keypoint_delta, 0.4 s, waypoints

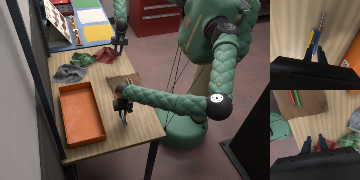R -69 1028 1348, -11 97 -22, -94 -17 -30, 26. L -16 1127 881, 0 100 0, -97 0 -26, 17. Base. Camera 2011, 4 72 70, 100 -5 0

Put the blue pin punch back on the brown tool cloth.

R500500500 L500513501 B500500500
